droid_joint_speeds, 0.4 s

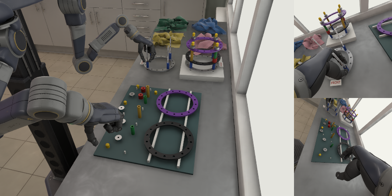R joints 74 64 -59 90 93 -97 -52, 436 -338 181, 0 0 -100, 44 90 0, 54, tips 15 11 124, 24 78 125, 6 83 125, -10 40 66, -21 39 60. L joints 100 -1 -60 122 25 -88 -10, 388 321 61, 11 -25 -96, -95 -31 -3, 17, tips 14 -29 124, 24 -60 126, 6 -62 126, -10 -42 56, -22 -41 51. Torso joints 665. Base. Camera 675 -721 641, -22 76 -62, 97 24 -4

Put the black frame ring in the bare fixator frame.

[-0.64, 0.08, -0.13, -0.66, -0.08, 0.27, -0.37, 0.62, 0.000, 0.010, 0.000, 0.000, -0.009, 0.000, 0.001, -0.018, 0.000, 0.000, 0.000, 0.000, 0.000, 0.000, 0.000, -0.76, 1.06, 0.03, 0.33, -0.03, -0.49, 1.04, 0.66, 0.001, 0.003, 0.000, 0.000, -0.009, -0.001, 0.000, -0.007, 0.000, 0.000, 0.005, 0.012, -0.001, 0.000, 0.010, -0.002, 0.000, 0.000, 0.000]
